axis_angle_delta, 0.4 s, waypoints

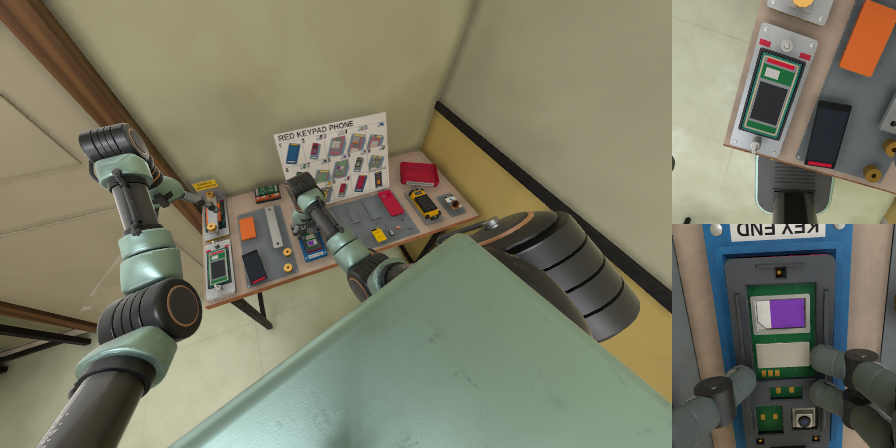R 528 -212 44, 1 0 -100, 25 97 0, 31, tips 0 -25 145, 12 23 146, -12 23 146. L 624 90 245, 0 0 -100, 0 -100 0, 126, tips 0 75 145, 12 -74 147, -12 -74 147. Base. Head -35 55. Camera 109 -40 736, 47 -33 -82, -57 -82 0

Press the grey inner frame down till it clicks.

right position: -0.1 0.0 -0.1; rotation: -0.52 0.85 0.12 0.6; gripper: 4.3; thumb: 0.0 -0.4 0.1; index: 0.0 0.8 0.2; middle: 0.0 0.8 0.2
left position: 0.2 0.0 -0.1
base: 0.0 0.0 0.0
head: 0.9 -0.8
